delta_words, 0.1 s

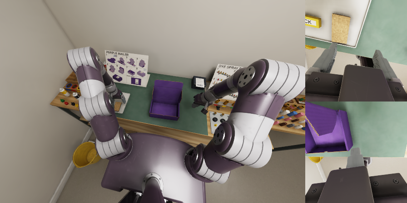R 287 621 354, -18 97 18, 97 21 -13, 0. L -270 703 440, 5 100 -1, 99 -5 -11, 84. Base. Camera 1680, 0 85 53, 100 0 0

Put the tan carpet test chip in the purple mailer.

R right 13 up 6 away 1 tipaway 0 L left 42 down 39 away 7 tipnear 1 tipleft 2 B500500500
